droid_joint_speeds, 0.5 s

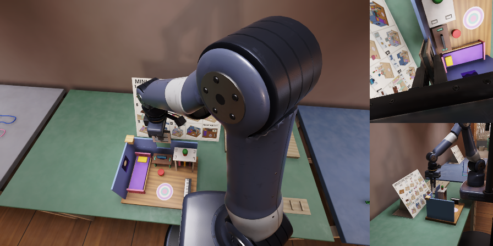R joints -45 28 98 0 54 -45, 341 282 216, 0 0 -100, -100 0 0, 11. Torso joints 573. Base. Head 5 55. Camera 12 161 787, 57 5 -82, 10 -100 0

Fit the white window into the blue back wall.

[0.00, 0.20, 0.07, 0.00, -0.27, 0.00, 1.00, 0.000, 0.000, 0.000, 0.000, 0.00, 0.00]
